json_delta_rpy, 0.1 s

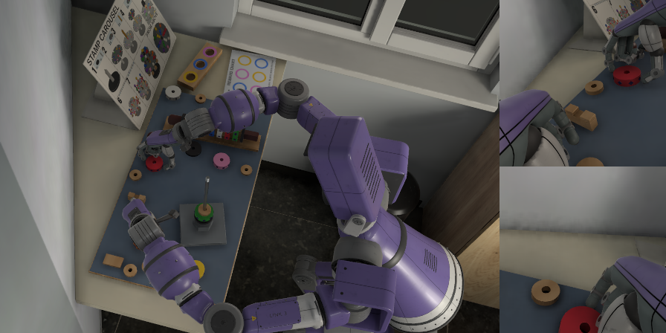R 701 -156 19, 6 33 -94, 98 -18 0, 39, tips 15 10 114, 15 84 116, 6 44 74, -10 40 66. L 661 30 32, -19 -28 -94, -82 58 0, 27, tips 16 -18 107, 16 -75 108, 6 -44 74, -10 -40 66. Base. Camera 390 740 1539, 2 -54 -84, -97 -21 12

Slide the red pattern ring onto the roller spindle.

{"right": {"position": {"x": -0.1, "y": 0.0, "z": -2.2}, "grip": 0.32, "thumb": {"thumb_x": 0.5, "thumb_y": 1.5, "thumb_z": -1.5}, "index": {"index_x": 0.5, "index_y": -1.5, "index_z": -2.4}}}
